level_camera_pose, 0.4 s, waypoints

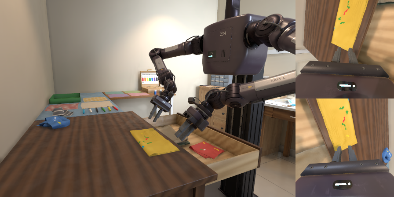R 27 263 869, -50 78 -39, -80 -58 -13, 21. L 135 269 648, -68 73 -6, 63 62 46, 23. Base. Camera 451, 0 17 99, 100 0 0
R507566467450578461420442487021 L534567412432573494563562546023 B500500500

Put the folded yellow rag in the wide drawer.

R503562463453585474412454508025 L534565415435575489553555564027
